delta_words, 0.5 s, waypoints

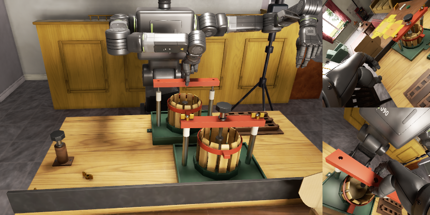R 113 419 1059, 0 100 0, -7 0 100, 37, tips 15 20 124, 24 72 126, 6 72 125, -10 43 55, -22 42 51. L 548 304 962, 0 100 0, 19 0 98, 19, tips 15 -29 125, 24 -64 126, 7 -64 126, -10 -40 66, -21 -39 60. Base. Camera 674, 0 46 89, 100 0 0

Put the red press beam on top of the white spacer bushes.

R down 9 close 15t502522495i499489498m499489497r500500500l500500500 L right 0 tipaway 0t500500500i500500500m500500500r500500500l500500500 B500500500
